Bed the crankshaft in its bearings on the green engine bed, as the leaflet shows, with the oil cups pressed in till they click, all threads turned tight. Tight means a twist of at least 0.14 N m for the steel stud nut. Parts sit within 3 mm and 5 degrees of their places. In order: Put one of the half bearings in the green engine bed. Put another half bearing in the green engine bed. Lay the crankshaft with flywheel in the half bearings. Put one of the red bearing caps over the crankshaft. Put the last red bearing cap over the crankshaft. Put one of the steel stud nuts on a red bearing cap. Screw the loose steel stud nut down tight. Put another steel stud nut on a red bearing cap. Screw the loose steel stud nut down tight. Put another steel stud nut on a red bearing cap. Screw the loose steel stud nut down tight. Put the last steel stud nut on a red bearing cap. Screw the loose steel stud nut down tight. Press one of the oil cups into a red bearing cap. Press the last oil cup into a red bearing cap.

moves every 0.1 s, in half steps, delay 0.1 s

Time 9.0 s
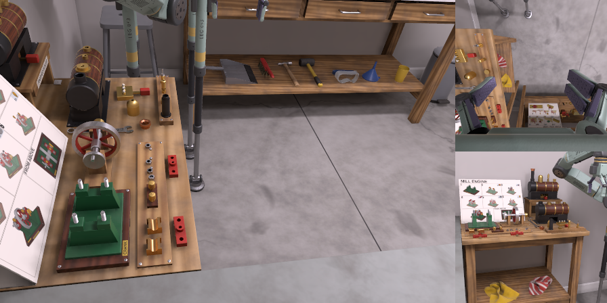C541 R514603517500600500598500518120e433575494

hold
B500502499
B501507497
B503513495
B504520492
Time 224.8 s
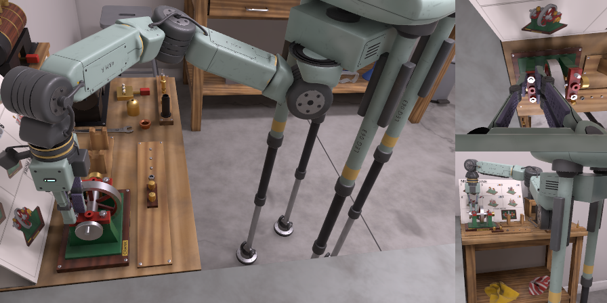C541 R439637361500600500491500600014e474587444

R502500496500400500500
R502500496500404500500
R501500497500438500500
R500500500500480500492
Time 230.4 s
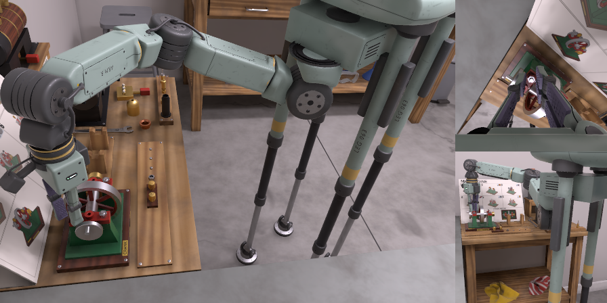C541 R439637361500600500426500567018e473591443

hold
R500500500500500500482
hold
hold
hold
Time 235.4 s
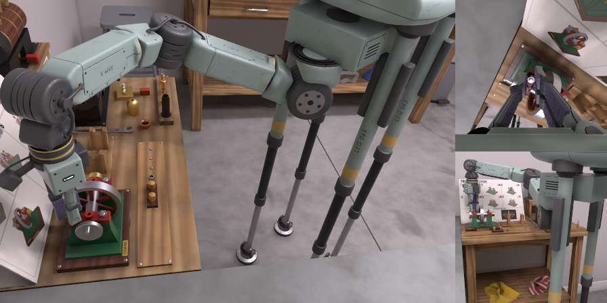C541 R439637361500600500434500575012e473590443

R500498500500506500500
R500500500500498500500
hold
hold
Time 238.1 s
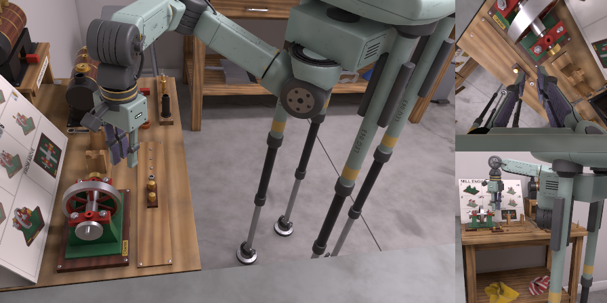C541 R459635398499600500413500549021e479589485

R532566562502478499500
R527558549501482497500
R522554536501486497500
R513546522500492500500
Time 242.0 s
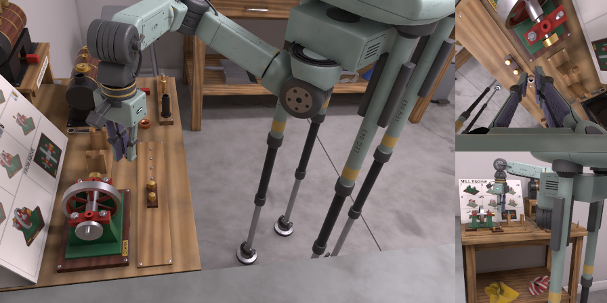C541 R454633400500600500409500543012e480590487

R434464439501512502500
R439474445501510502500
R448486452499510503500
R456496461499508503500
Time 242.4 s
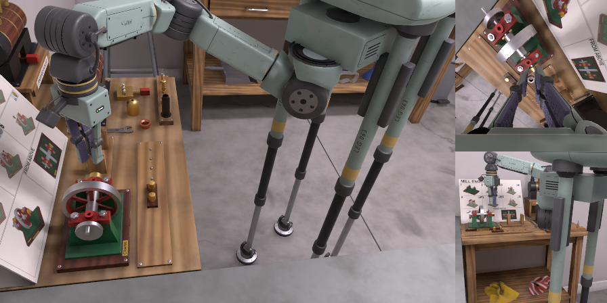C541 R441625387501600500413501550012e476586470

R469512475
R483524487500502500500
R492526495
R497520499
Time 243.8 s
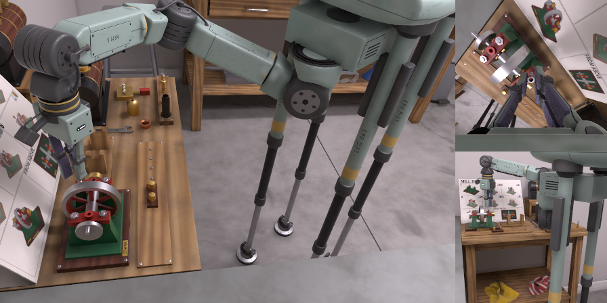C541 R436632383500600500415500553012e474588462

R500512500
R500512500
R500512500
R500512500
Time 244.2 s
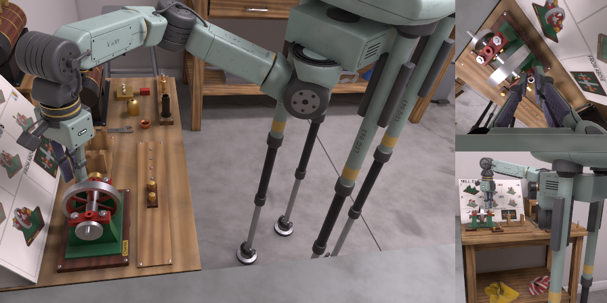C541 R436634382500600500414500552012e473590463

R500510500
R500510500
R500508500
hold
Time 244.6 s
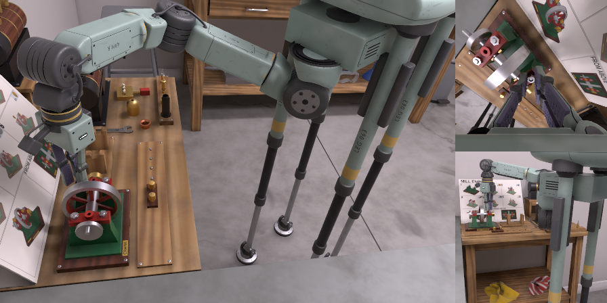C541 R436636382500600500415500552013e473591463

hold
R500504500500544500500
R498504501500590500500
R498504501499612498500e504490502
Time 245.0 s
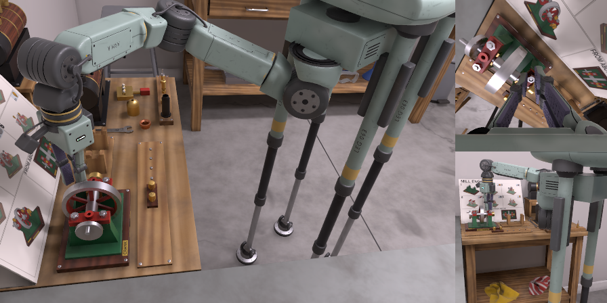C541 R435636383500600500427500568012e473590463

R499504503499610498500
R499502503500578500500
R500502500500536500504
R500502500500500500500
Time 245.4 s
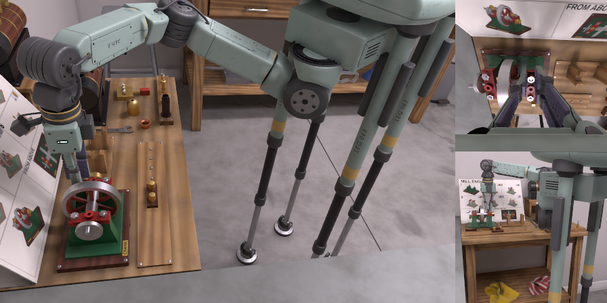C541 R435636383500600500483500599013e474587464

R500502500500476500500
R500500500500464500500
R501500497500462500500
R501500497500462500500
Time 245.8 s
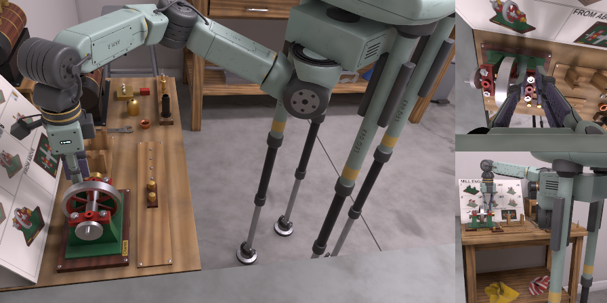C541 R435637383500600500466500594017e474588464

R501500497500458500500
R500500500500432500500
R502500499500408500500
R502500499500418500500
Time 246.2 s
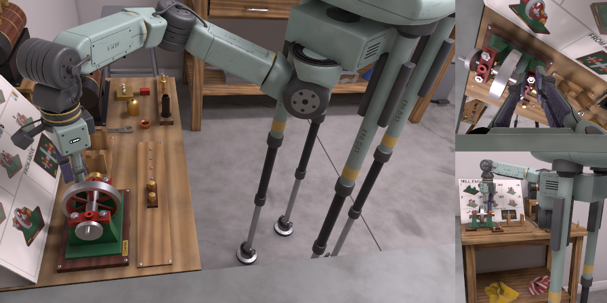C541 R435637383500600500430500572017e473590463

R501498497500454500493
R500498500500518500500
R498500501500578500500
R498500501500608500500
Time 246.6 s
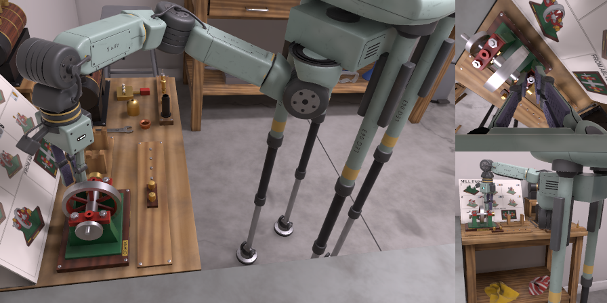C541 R435637383500600500429500570013e473590463

R498500501500608500500
R498500501500582500500
R500500500500546500510
R499500498500482500504
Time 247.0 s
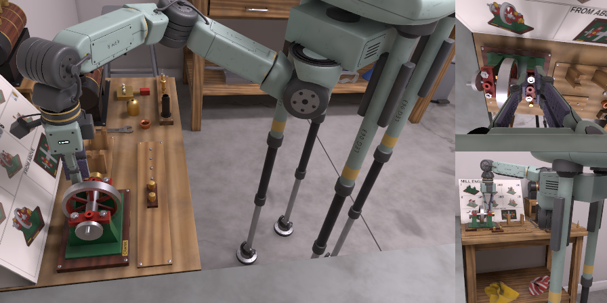C541 R435637383500600500480500598013e474587464

R501500497500422500500
R501500497500392500500
R503500498500390500500
R503500498500414500500
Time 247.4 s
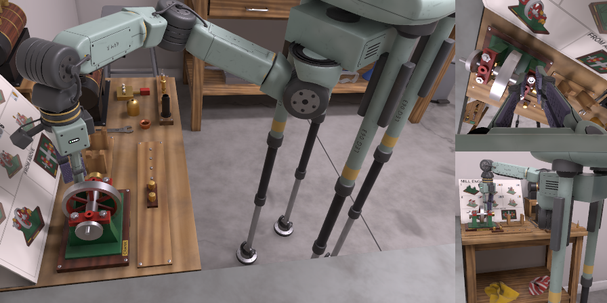C541 R435636382500600500424500565017e473591463

R502500499501452502493
R498500501501520502500
R498500501500578500500
R499500503499606498500
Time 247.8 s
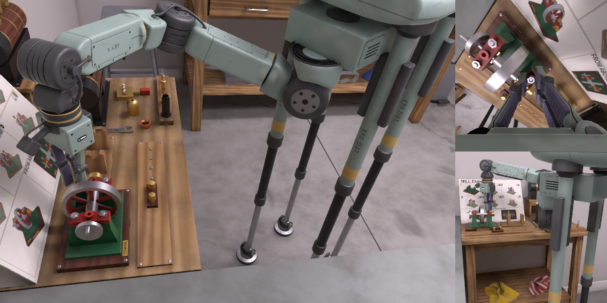C541 R435637382500600500422500562014e473591463

R499500503500610500500
R499500503500584500500
R498498501500546500510
R499498498500480500504
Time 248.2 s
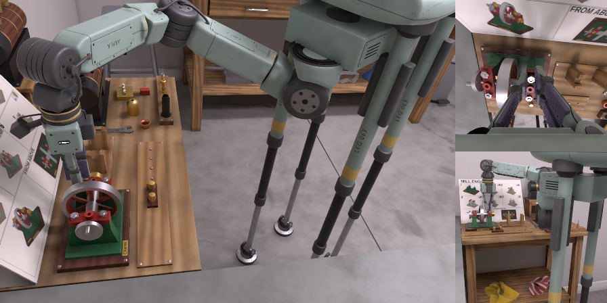C541 R435637383500600500478500598012e474587464

R501498497500422500500
R502502496500394500500
R502502496500392500500
R502500499500416500500
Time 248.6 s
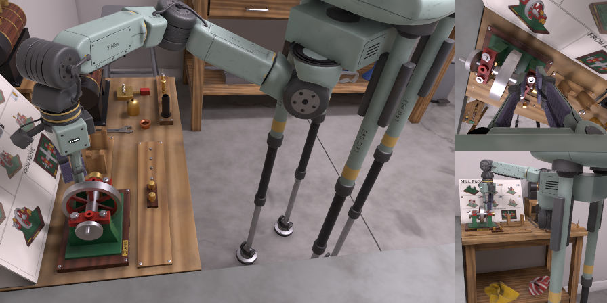C541 R435637382500600500424500565017e473590463

R500500500500454500493
R500500500500520500500
R498500501500578500500
R499500503500608500500
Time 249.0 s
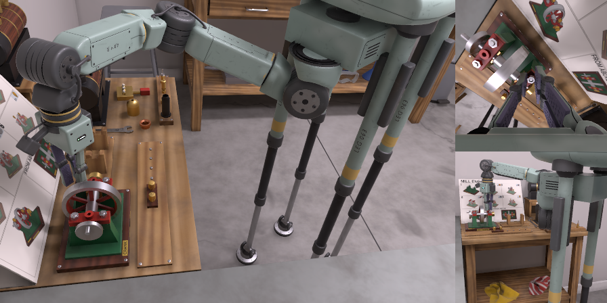C541 R435637382500600500422500562013e473591463

R499500503500610500500e505486501
R499500503500584500500
R498500501500548500504
R499500498500482500500
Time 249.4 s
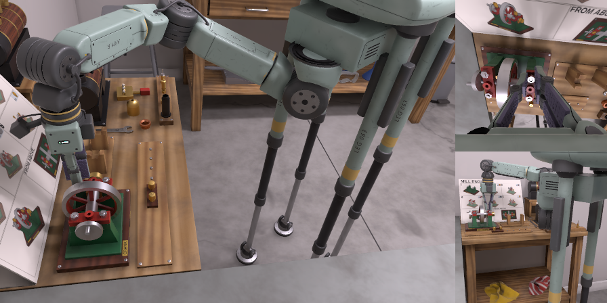C541 R435637383500600500478500598012e474588464

R501500497500422500500
R502500496500390500500
R503500498501390502500
R502500499500414500500
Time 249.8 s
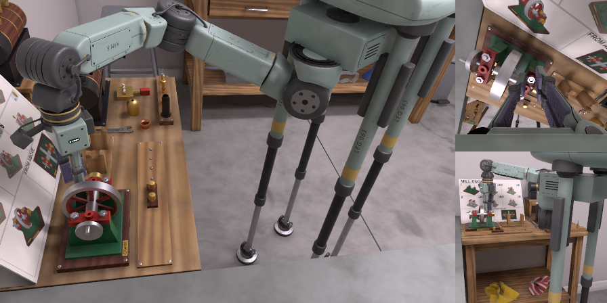C541 R435636382500600500431500572017e473590463

R500500500500452500493
R500500500500518500500
R500500500500578500500
R498500501500608500500
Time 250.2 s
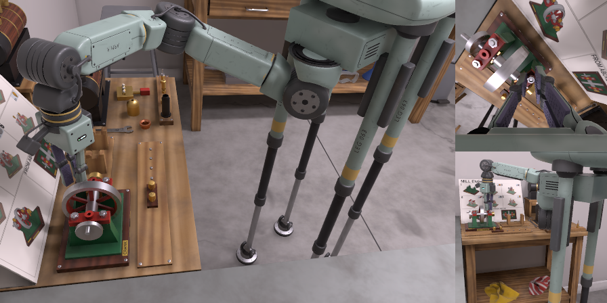C541 R435637382500600500428500569014e473591463

R499500503500610500500
R498500501500584500500
R500500500500548500510
R500500500500482500504
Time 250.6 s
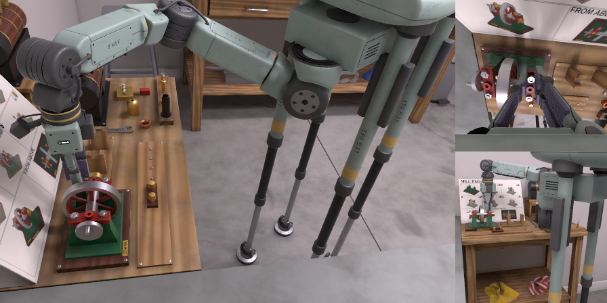C541 R435637383500600500480500598013e474587464

R501500497500422500500
R501500497500392500500
R502500496500392500493
R502500499500426500500
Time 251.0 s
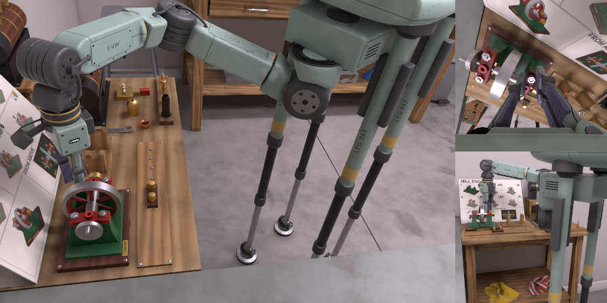C541 R435637382500600500431500572016e473590463

R502500499500460500500
R502500499500484500500
hold
hold
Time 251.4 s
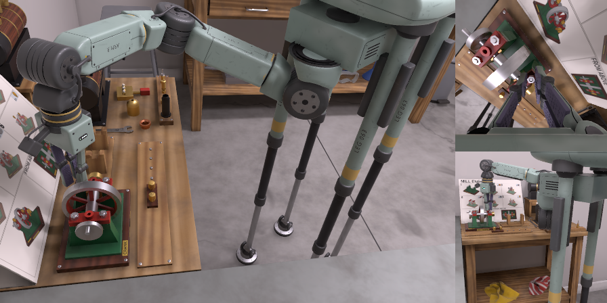C541 R436637382500600500414500550014e473592463

R498500501500546500500
R498500501500592500500
R497500502500612500500
R499500503500606500500
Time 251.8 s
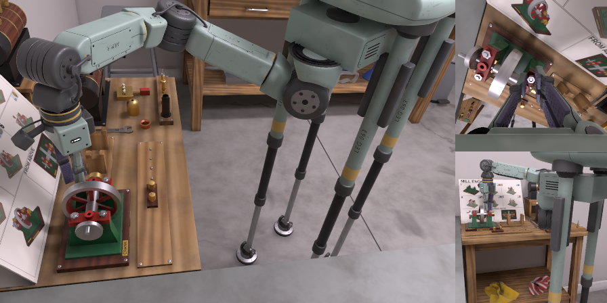C541 R435637383500600500442500582014e473590463

R499500503500574500500
R500500500500534500510
R499500498500470500503
R499500498500418500500
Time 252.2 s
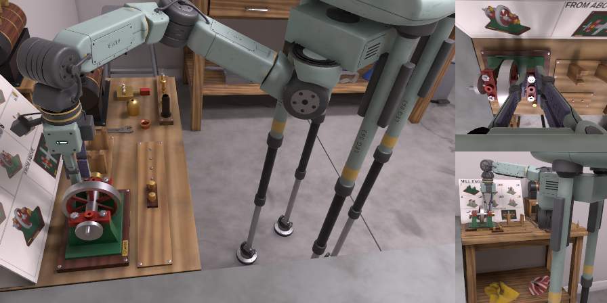C541 R435637383500600500480500598017e474587464

R501500497500390500500
R503500498500392500500
R503502498500416500500
R502502499500452500493
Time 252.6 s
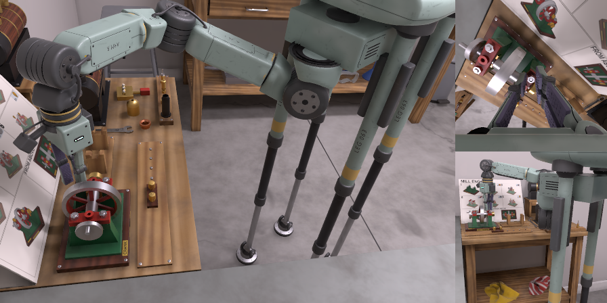C541 R436637382500600500416500554017e473591463

R500500500500518500500
R498500501500580500500
R497500502500608500500e503490501
R497500502500608500497
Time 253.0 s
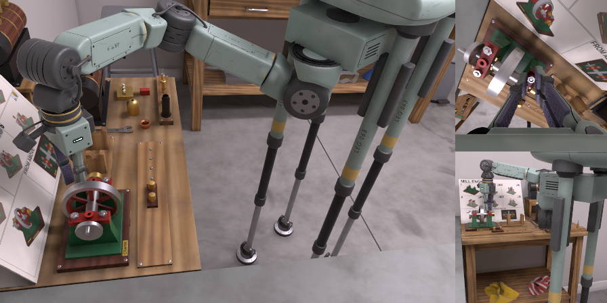C541 R435637383500600500436500577013e473590463

R497500502500584500497
R499500503500546500504
R500500500500480500500
R501500497501422502500
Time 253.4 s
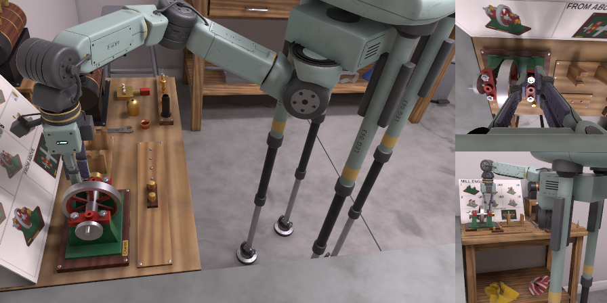C541 R435637383500600500479500598015e474589464

R502500496501390502500
R503500498500392500500
R502500499500416500500
R502500499500452500493
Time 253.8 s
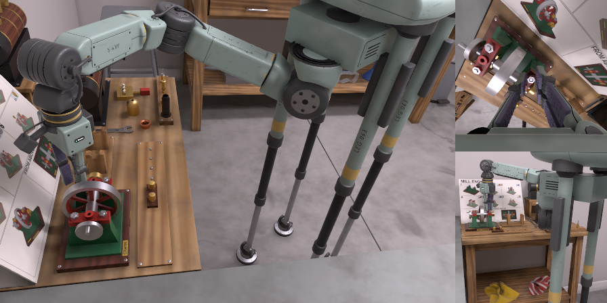C541 R435637382500600500416500554017e473592463

R500500500500518500500
R498500501500578500500
R497500502500608500500
R498500504500610500500
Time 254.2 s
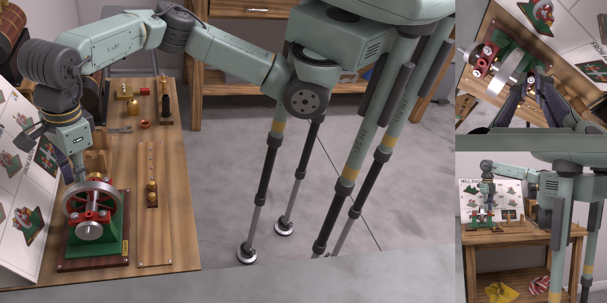C541 R435637383500600500436500577013e473591464

R499500503500584500497
R498500501500548500504
R500500500500482500500
R501500497500422500500
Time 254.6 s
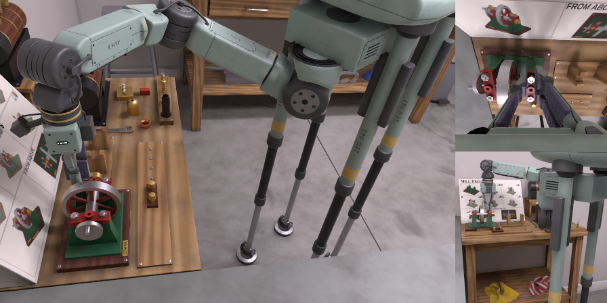C541 R435637383500600500479500598014e474588464

R502500496500392500500
R502500496500390500500
R503500498500414500500
R502500499500450500493
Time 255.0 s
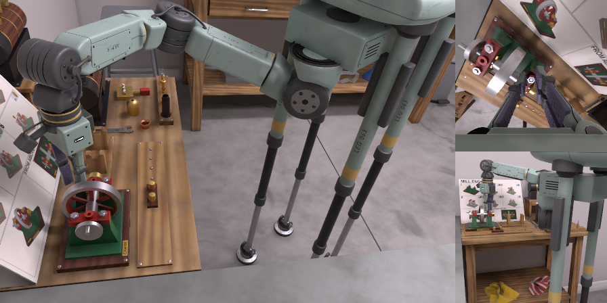C541 R436637382500600499416500555017e473592463

R500500500502518499500
R498500501502578499500
R497500502500610500500
R498500504500610500500
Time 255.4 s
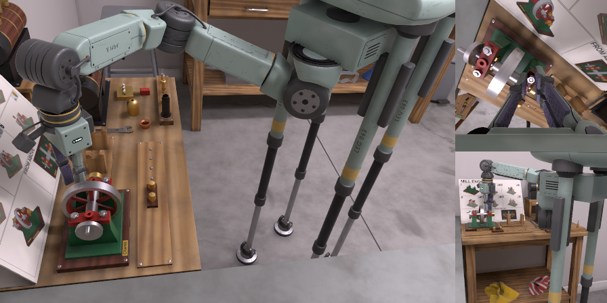C541 R435637383501600500436500577013e473591463

R499500503500584500500
R498500501501548502510
R500500500501480502504
R501500497500420500500
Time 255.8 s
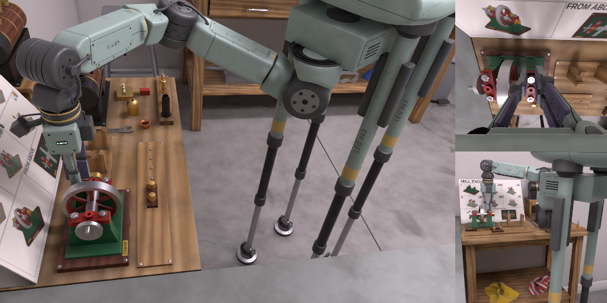C541 R435637383500600500479500598016e474588464

R502500496500392500500
R502500496500392500500
R503500498500418500500
R502500499500452500493
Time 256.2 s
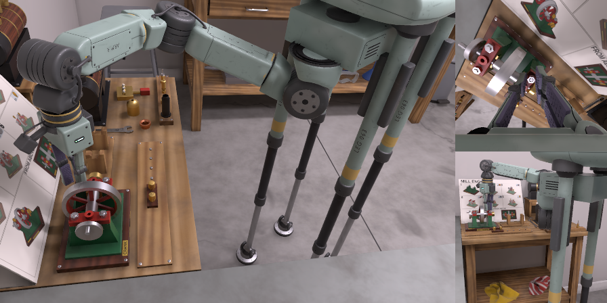C541 R435637382500600500419500559017e473591463

R500500500500518500500
R498500501500578500500
R498500504500608500500
R498500504500610500500
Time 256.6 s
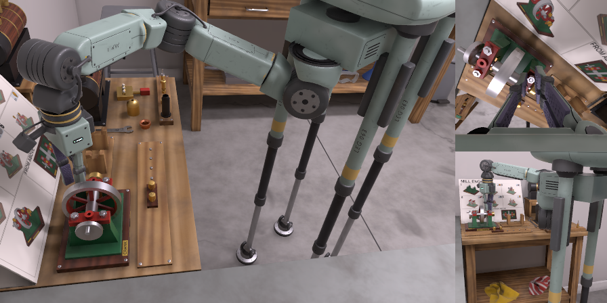C541 R435637383500600500444500583013e473590464

R499500503500584500500
R498500501500548500510
R500500500500480500504
R501500497500422500500
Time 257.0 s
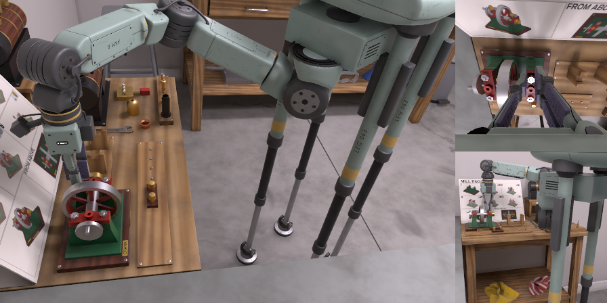C541 R435637383500600500479500598015e474588464

R502500496500394500500
R502500496500392500493
R502500499500424500500
R502500499500460500500
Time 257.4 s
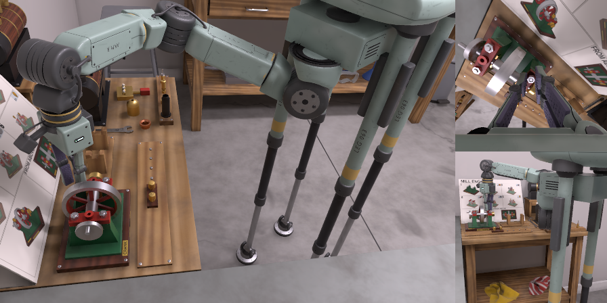C541 R435637382500600500420500560015e473591463

hold
R500500500500496500495
hold
hold
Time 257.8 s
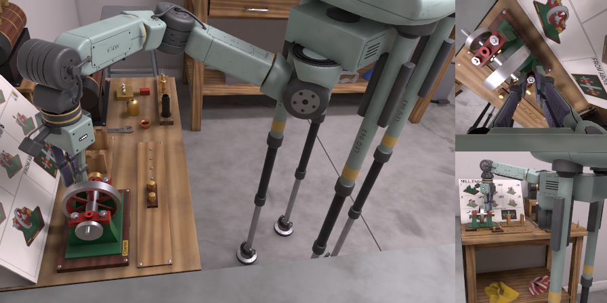C541 R436637382500600500414500550014e473592463

R500500500500546500500e499500498
R498500501500592500500
R497500502500614500500
R498500504500608500500
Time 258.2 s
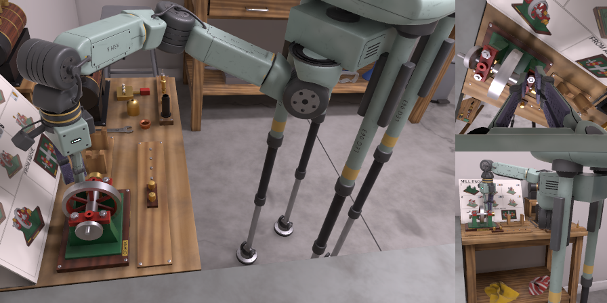C541 R435637383500600500442500582014e473591463

R499500503500576500500
R500500500500532500510
R499500498500470500503
R501500497500416500500
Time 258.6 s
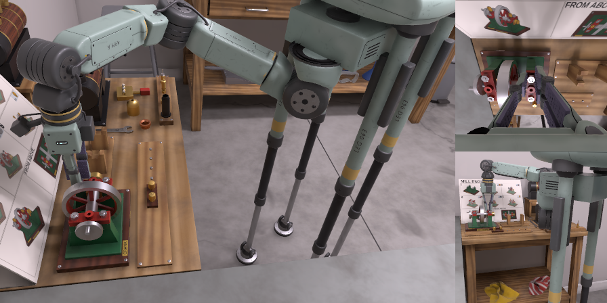C541 R435637383500600500479500598016e474588464

R501500497500392500500
R503500498500392500500
R503500498500418500500
R502500499500454500493
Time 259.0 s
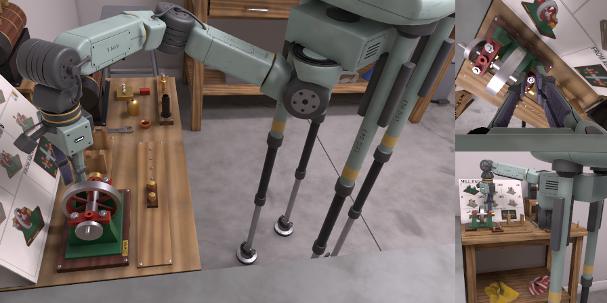C541 R436637382500600500416500554017e472592463

R500500500500520500500
R498500501500578500500
R497500502500608500500
R497500502500608500497
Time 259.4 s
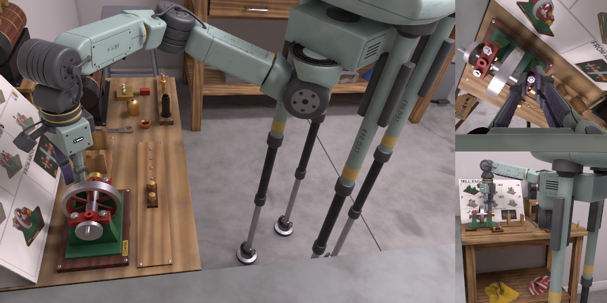C541 R436637383500600500436500577013e473591464

R497500502500584500497
R498500501500548500504
R499500498501482502500
R501500497501422502500
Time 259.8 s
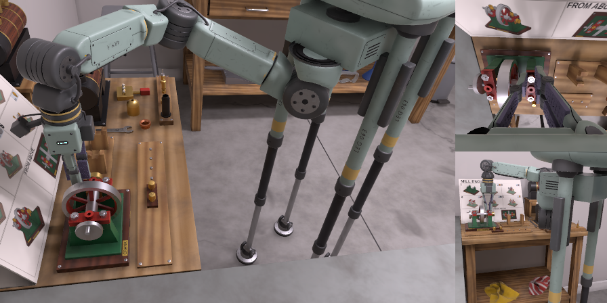C541 R435637383500600500473500596017e474589464

R501500497500392500500
R502500499500390500500
R502502499500414500500
R503502498500452500493
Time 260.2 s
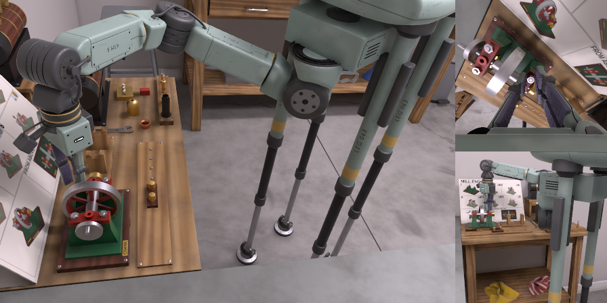C541 R435637382500600500419500559017e473591463

R500500500500518500500
R498500501500578500500
R499498503500608500500
R499498503500608500500
